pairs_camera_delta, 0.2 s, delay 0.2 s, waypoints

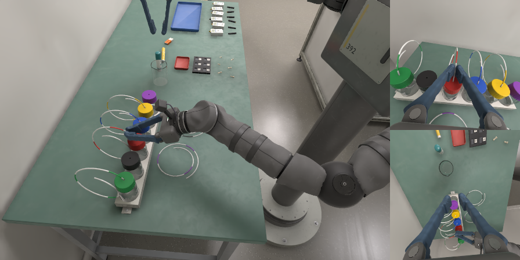R -126 -349 801, -3 64 77, 100 7 -2, 20. L -196 10 702, -93 17 33, 9 -76 64, 1. Camera 1490, 3 -64 -77

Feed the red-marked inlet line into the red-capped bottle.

R: position x=+1 y=+0 z=+0 rotation rx=+0.2 ry=+0.0 rz=-0.1 | L: position x=+4 y=+4 z=+5 rotation rx=+0.5 ry=-3.6 rz=+3.6 grip=+12
